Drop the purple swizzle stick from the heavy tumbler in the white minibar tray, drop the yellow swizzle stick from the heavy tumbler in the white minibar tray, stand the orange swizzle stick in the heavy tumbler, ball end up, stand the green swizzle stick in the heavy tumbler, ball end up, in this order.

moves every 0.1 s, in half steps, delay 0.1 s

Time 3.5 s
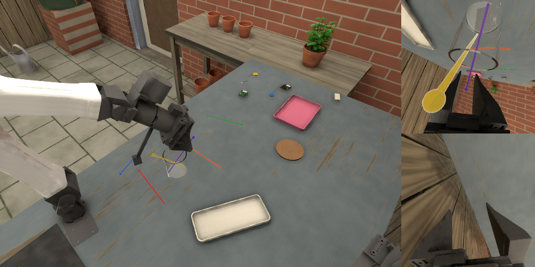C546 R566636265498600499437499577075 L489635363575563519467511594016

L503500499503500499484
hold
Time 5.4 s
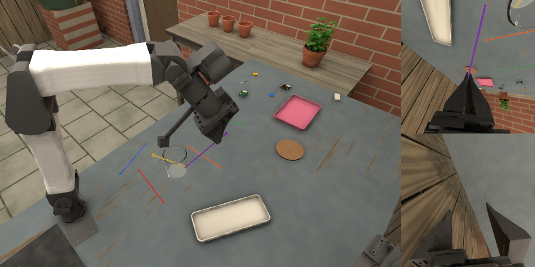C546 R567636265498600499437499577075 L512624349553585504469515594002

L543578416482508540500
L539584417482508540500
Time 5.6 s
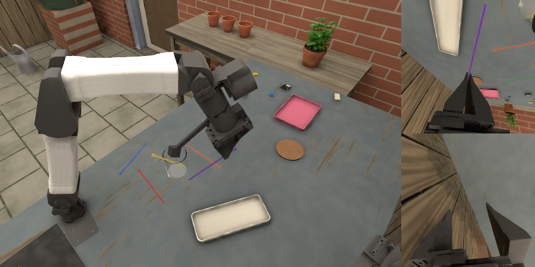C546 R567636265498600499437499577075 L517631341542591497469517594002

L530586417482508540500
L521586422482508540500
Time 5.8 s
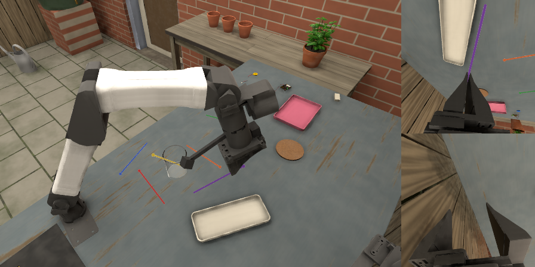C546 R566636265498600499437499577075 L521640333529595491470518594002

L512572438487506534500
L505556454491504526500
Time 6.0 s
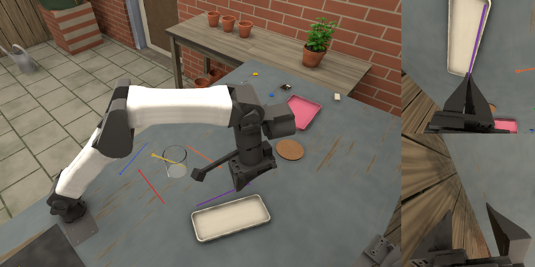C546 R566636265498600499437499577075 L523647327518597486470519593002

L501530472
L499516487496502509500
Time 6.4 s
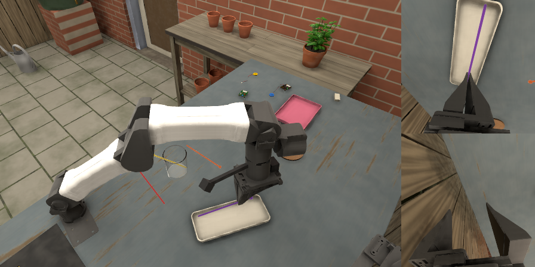C546 R566636265498600499437499577075 L523651324512598483470520593002

L498502495499500502500
hold
L497506497
L499516497
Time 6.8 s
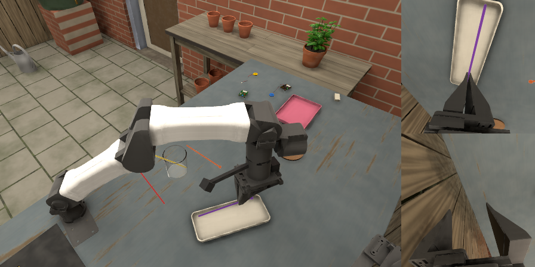C546 R566636265498600499437499577075 L523651324512598483470520593002

L499530497498502504500
L499542493
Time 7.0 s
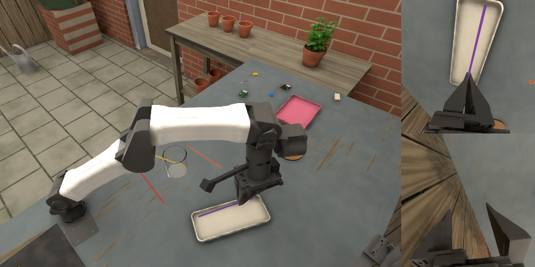C546 R566636265498600499437499577075 L523653324512598483470520593002

L499546493
L498538495
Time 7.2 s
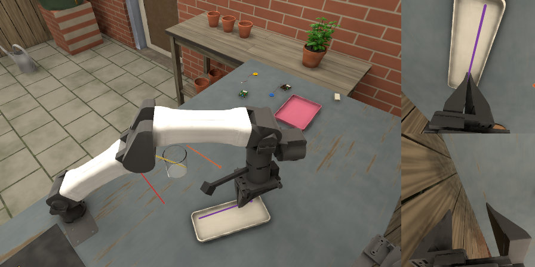C546 R566636265498600499437499577075 L523657323511598483470519593002

L500522496
L502508496499502497500
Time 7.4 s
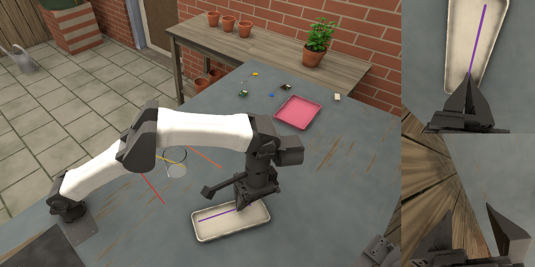C546 R566636265498600499437499577075 L523660323510598483470519593002

hold
hold
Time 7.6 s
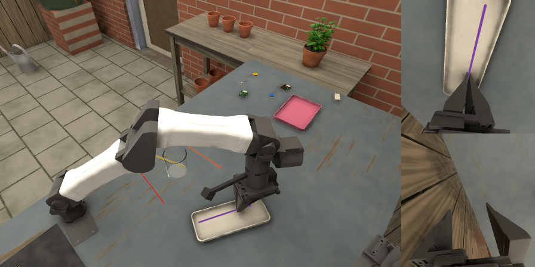C546 R566636265498600499437499577075 L523661323510598483470519593002

hold
L502496496498502499512
hold
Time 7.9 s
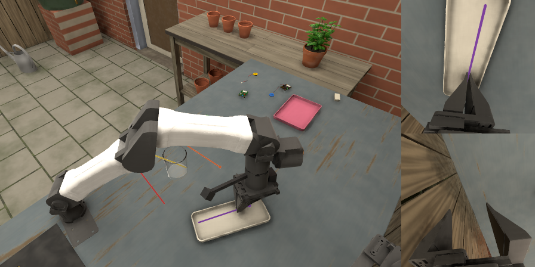C546 R566636265498600499437499577075 L523661324510598483470519593002

L503494493
hold
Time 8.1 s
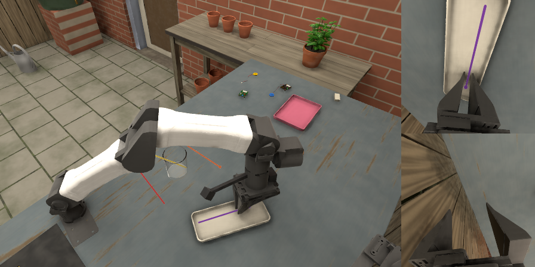C546 R566636265498600499437499577075 L523661324510598483470520593014

hold
hold
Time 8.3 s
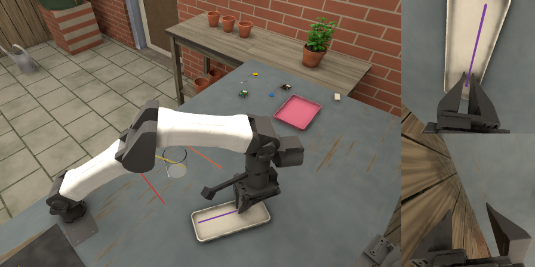C546 R566636265498600499437499577075 L523660323511598483470520594014

L499486497
L497472501500500500525
L490452509501498498500
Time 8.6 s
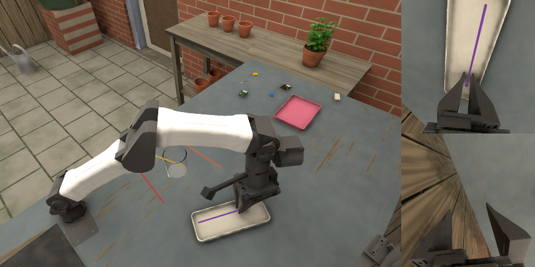C546 R566636265498600499437499577075 L523660324511598483470520593014

L477438523503496499500
L458432541504494500500
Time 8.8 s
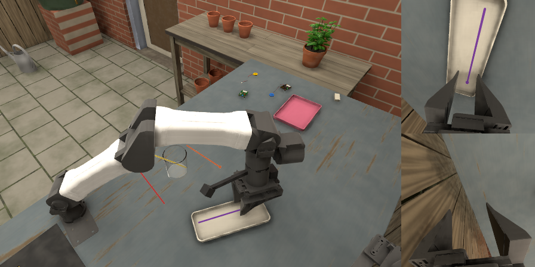C546 R566636265498600499437499577075 L522655325511598483469519593039

L439438554508490501500
L424446559510488502500
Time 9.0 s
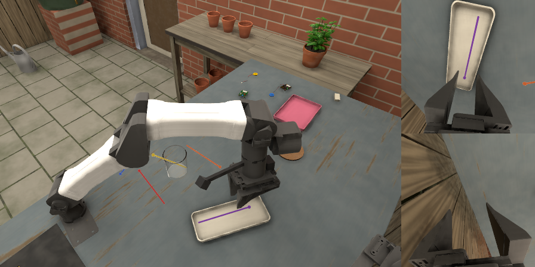C546 R566636265498600499437499577075 L517648329511598485467518593039

L416450557510488502500
L411454553508488501500
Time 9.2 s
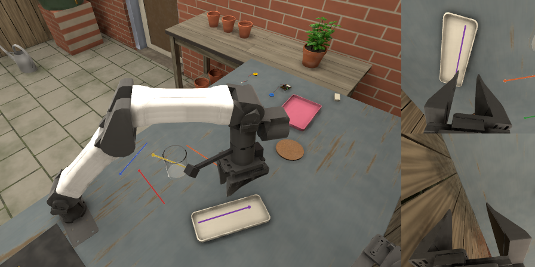C546 R566636265498600499437499577075 L510643335510599489463514592039

L407456553507488503500
L405456552509488504500
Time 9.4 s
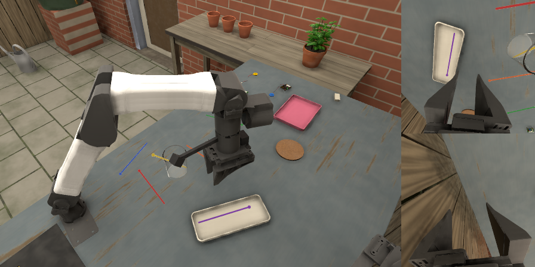C546 R566636265498600499437499577075 L500639340509599492459511590039

L408456551510488502500
L411460548508488501500
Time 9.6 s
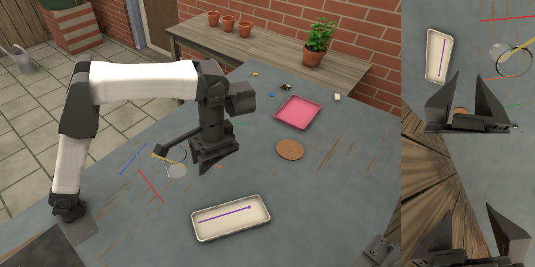C546 R566636265498600499437499577075 L491634345508600495455508589039

L416462546507488503500
L431470538507492503500
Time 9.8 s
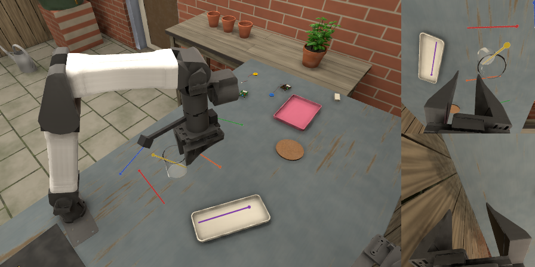C546 R566636265498600499437499577075 L485631349508600497452506587039

L449478526505494502500
L470488513
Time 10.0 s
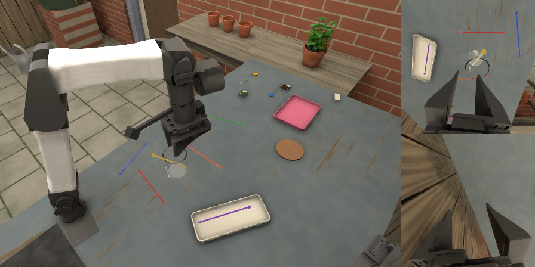C546 R566636265498600499437499577075 L477628353507600501448503586039

L486494507
hold
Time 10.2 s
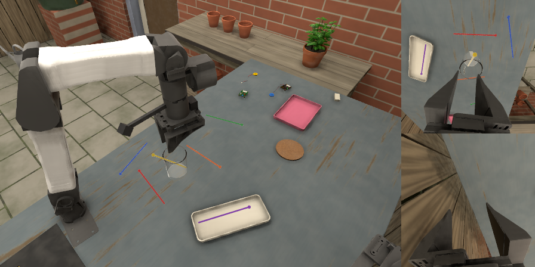C546 R566636265498600499437499577075 L475627354507600501447503585039

hold
hold
L491508500501500503500
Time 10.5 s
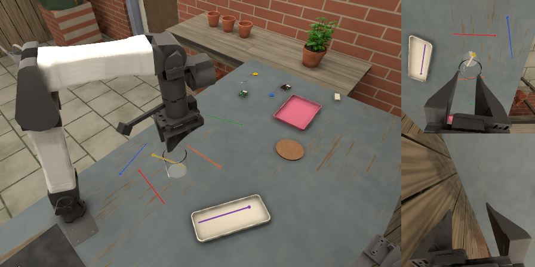C546 R566636265498600499437499577075 L475627354507600501447503585039

L487518499499500506500
L483534495498500510500
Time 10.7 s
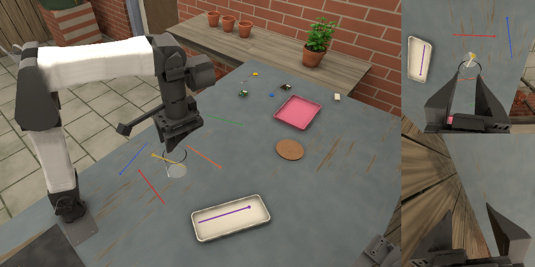C546 R567636265498600499437499577075 L474629354505600500448502585039

L482542492495500511500
L481542489495498511500
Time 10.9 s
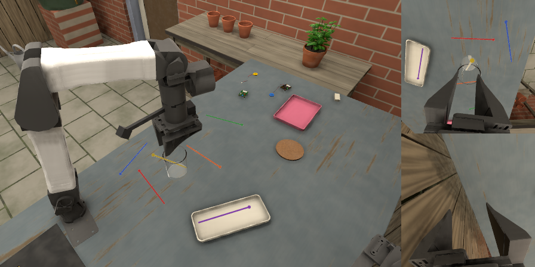C546 R566636265498600499437499577075 L472633353501600499447502585039

L484532491499500508490
L491520496
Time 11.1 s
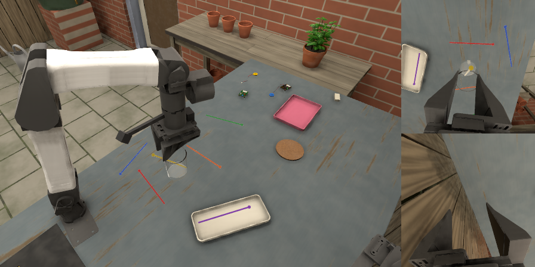C546 R567636265498600499437499577075 L470636352498600498447501585031

L495512496
L499504497500500500500
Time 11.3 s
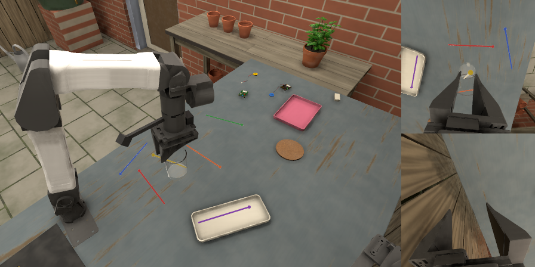C546 R566636265498600499437499577075 L470637351498600498447501585029

hold
L500500500501500498486
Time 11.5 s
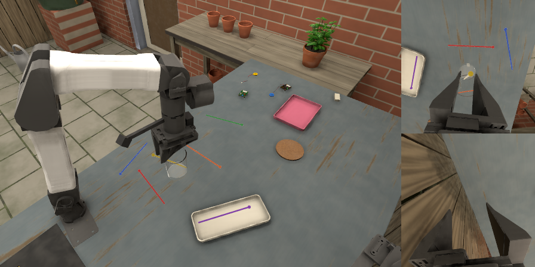C546 R566636265498600499437499577075 L469637351497600497447501585029

hold
L501500498
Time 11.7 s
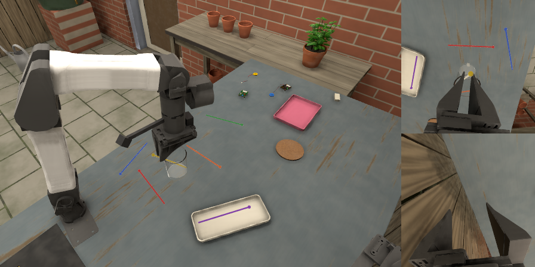C546 R566636265498600499437499577075 L470637351498600497447501585015

hold
L501498498500500500484
hold
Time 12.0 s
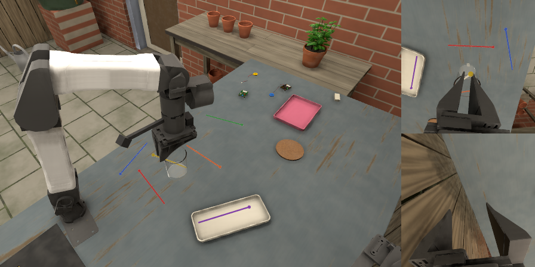C546 R566636265498600499437499577075 L470637351497600497447501585005

hold
hold
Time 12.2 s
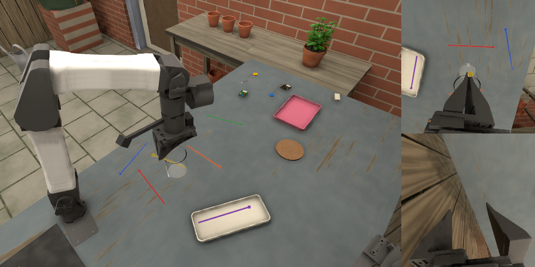C546 R566636265498600499437499577075 L469637351497600497447501585002

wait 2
L496490498
L489480495
L481458489502500495500
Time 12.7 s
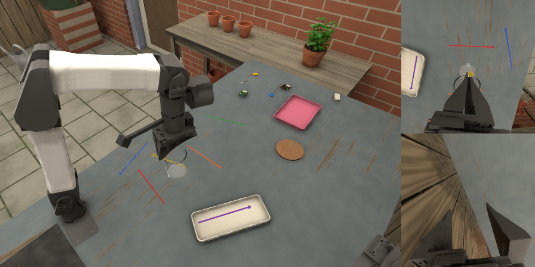C546 R566636265498600499437499577075 L469637351497600497447501585002

L468438488507500490500
L456430485509500484500
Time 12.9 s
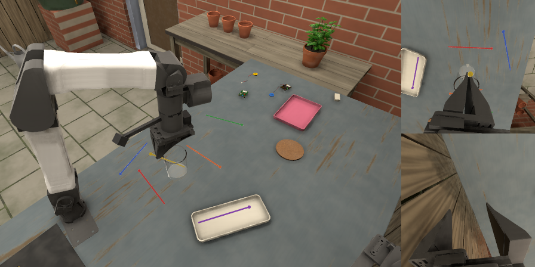C546 R566636265498600499437499577075 L467632350499600498447501585002

L448432479511500479500
L462450472514500473500
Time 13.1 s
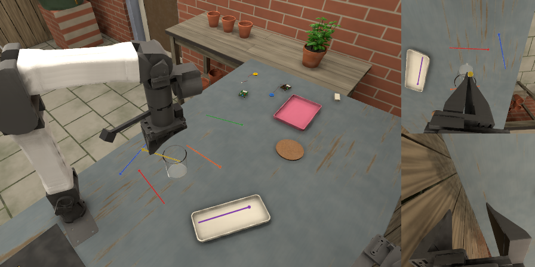C546 R566636265498600499437499577075 L463625349505600502447501585002

L488472467516502468500
L528500456514506467500
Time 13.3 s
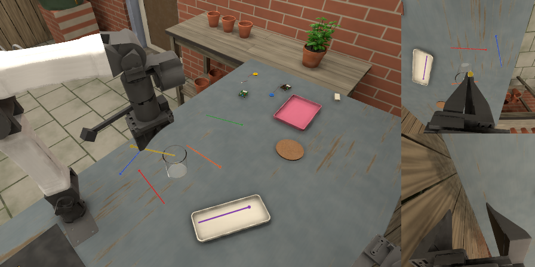C546 R566636265498600499437499577075 L460621347513599506447502585002

L564520449514508467500
L585540445513510471500
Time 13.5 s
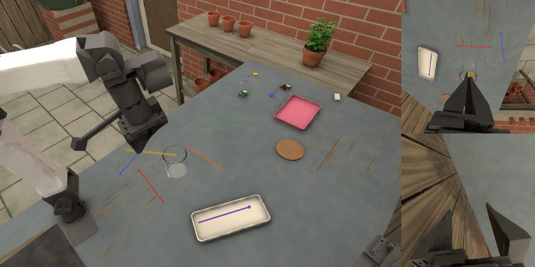C546 R566636265498600499436499577075 L463621341527596511450504587002

L592552444510510472500
L593554442510510472500
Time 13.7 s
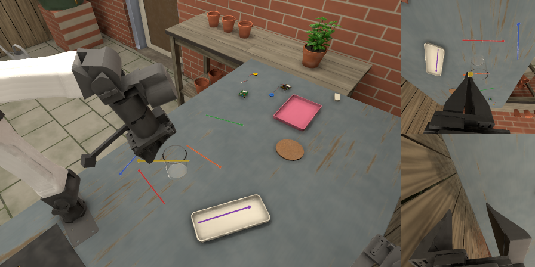C546 R566636265498600499436499577075 L470624337534593514453505588002

L594556439510510472500
L591560437511510474500
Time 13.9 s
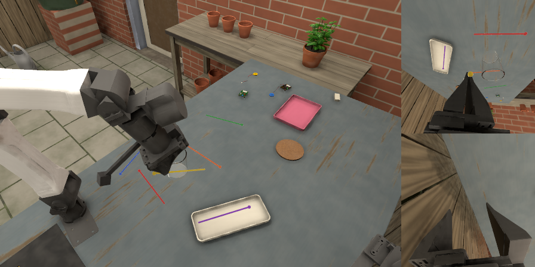C546 R567636265498600499437499577075 L482630330546587516457506590002

L587566440510510476500
L584568443510510476500
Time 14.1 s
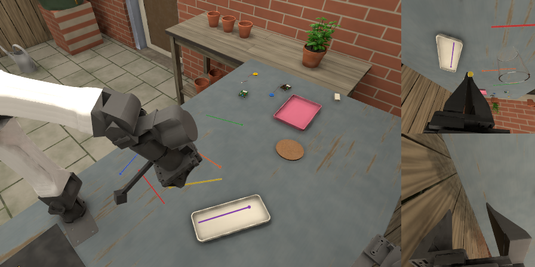C546 R566636265498600499437499577075 L491636324554582517461507592002

L578564447510510478500
L564554454508508482500
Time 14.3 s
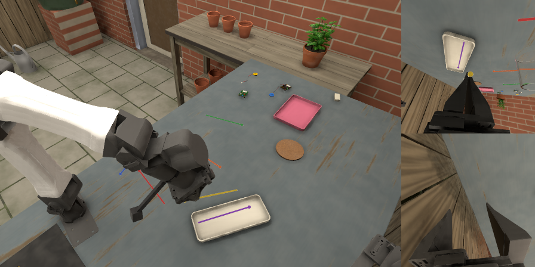C546 R566636265498600499437499577075 L500643319561577518465506593002

L548540466506504485500
L526524481503502493500
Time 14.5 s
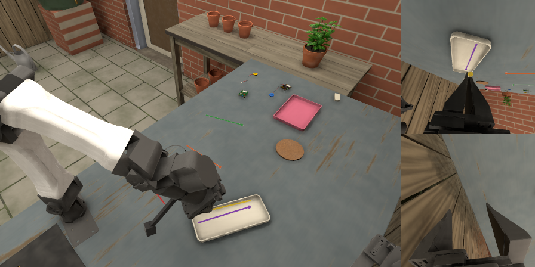C546 R566636265498600499437499577075 L506647315567572518467506594002

L510512491502502496500
hold
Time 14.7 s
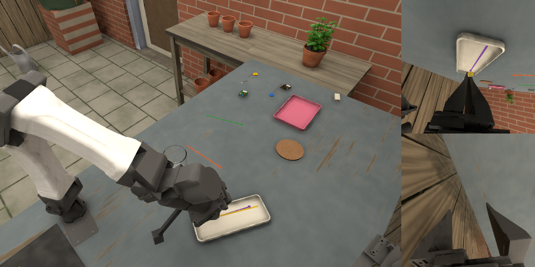C546 R567636265498600499437499577075 L508649313569570518468507594002

hold
hold
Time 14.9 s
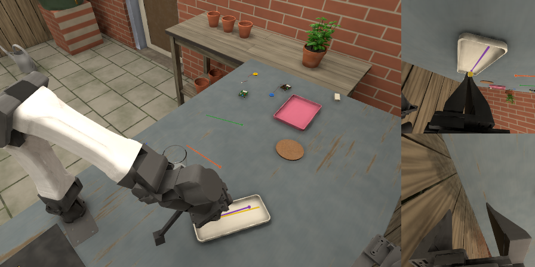C546 R566636265498600499437499577075 L508649313569570518468507595002

L497514497
L497524497
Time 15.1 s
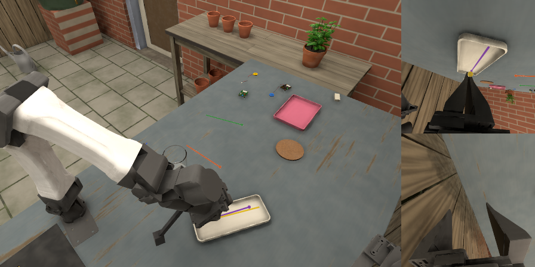C546 R566636265498600499436499577075 L508649313569570518468507595002

L496534498
L497536501
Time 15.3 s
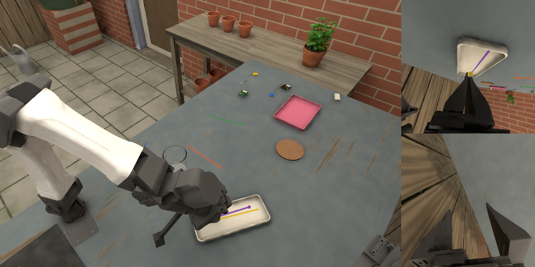C546 R566636265498600499437499577075 L508652313569570518468507595002

L498532499
L499524497
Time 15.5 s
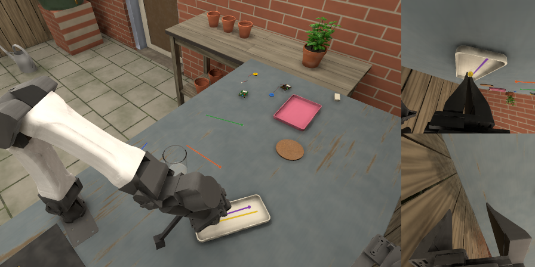C546 R566636265498600499437499577075 L508655313569570518468507595002

hold
L499508502
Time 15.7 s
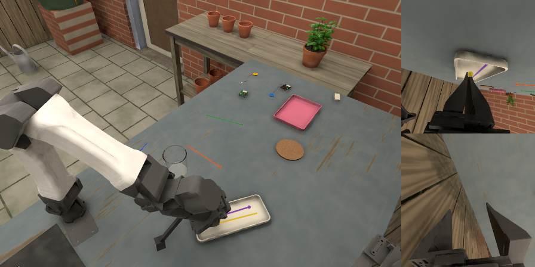C546 R566636265498600499437499577075 L508657313569570518468507595002

hold
hold
L498504499502500501513
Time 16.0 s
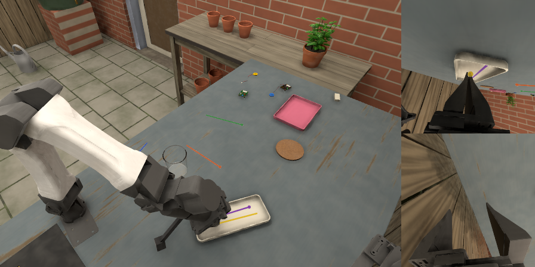C546 R566636265498600499437499577075 L508657313569570518468507595002

hold
hold
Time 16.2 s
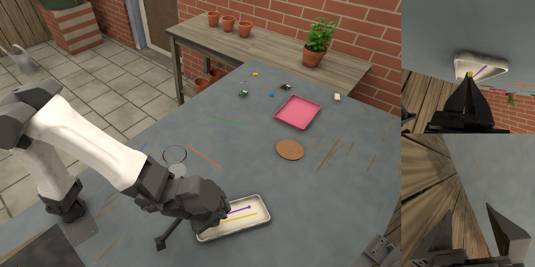C546 R566636265498600499437499577075 L508656313569570518468506595014

hold
hold
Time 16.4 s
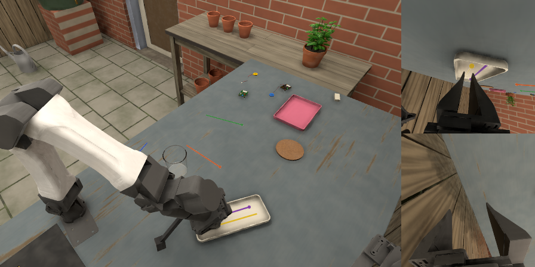C546 R566636265498600499437499577075 L508656313569570518468507595015

hold
L498488499
L497470501501502498525
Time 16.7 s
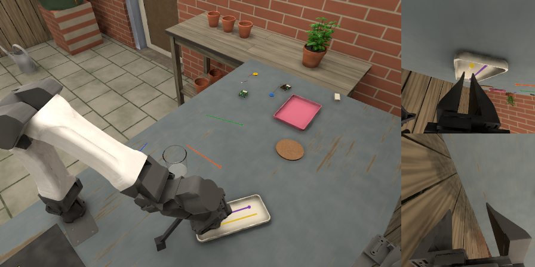C546 R566636265498600499437499577075 L508656313569570518468507595015

L498454510504504502500
L496450518504508506500
